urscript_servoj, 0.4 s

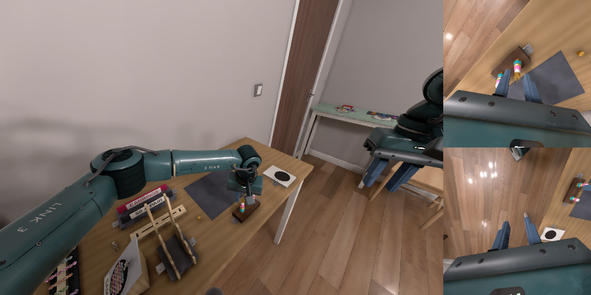R joints 90 79 -62 115 -77 115 -116, 350 -373 300, 1 0 -100, 42 91 1, 31. L joints 86 -4 -98 70 -98 78 -120, 486 -98 94, 13 -3 -99, 27 96 0, 28. Torso joints 441. Base. Camera 119 -3 542, 86 -3 -52, -4 -100 0
servoj([1.5745, 1.3714, -1.0804, 2.0085, -1.3470, 2.0079, -2.0191]) # right
rq_move(182) # right
servoj([1.5087, -0.0640, -1.7081, 1.2248, -1.7075, 1.3556, -2.0994]) # left
rq_move(190) # left
set_torso([0.441])
set_base([0.000, 0.000, 0.0000])

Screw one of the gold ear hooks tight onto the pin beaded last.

rq_move(181) # right
servoj([1.4893, -0.1186, -1.6762, 1.0670, -1.6025, 1.4425, -2.0539]) # left
